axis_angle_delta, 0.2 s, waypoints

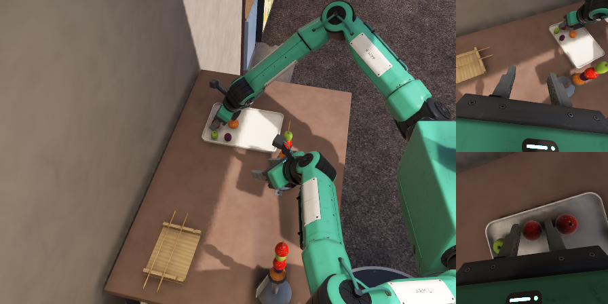R 671 -528 24, 46 -16 -87, -34 -94 0, 41. L 521 -122 260, 51 -57 -65, -74 -67 0, 53. Base. Camera 608 678 1228, 1 -66 -75, -100 -2 0

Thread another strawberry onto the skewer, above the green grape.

right position: 0.0 0.0 0.1; rotation: -0.45 -0.84 -0.31 0.1; gripper: 3.8
left position: 0.0 0.0 0.0
base: 0.0 0.0 0.0
